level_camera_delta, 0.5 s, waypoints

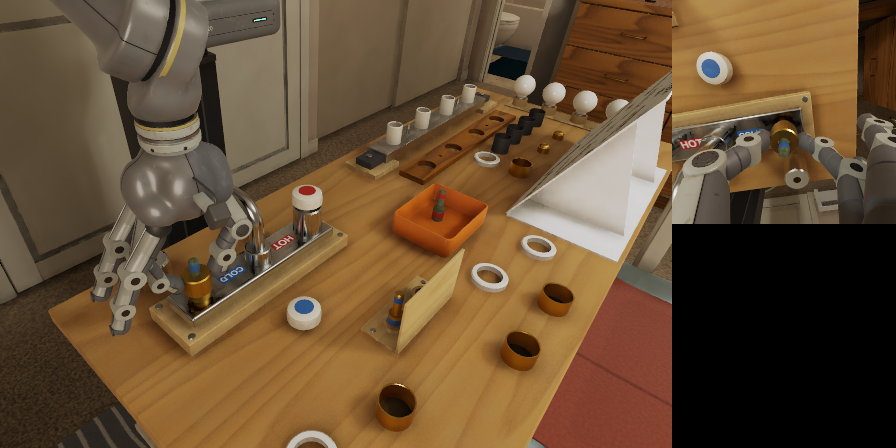R -157 387 410, -1 100 0, -80 -1 -59, 30, tips 0 -28 175, 30 98 175, 0 25 177, -30 103 173. Base. Camera 468, 3 60 80, 100 -4 0

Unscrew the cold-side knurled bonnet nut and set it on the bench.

R500499500501388500485t500524491i500496501m500463483r500496501 B500500500
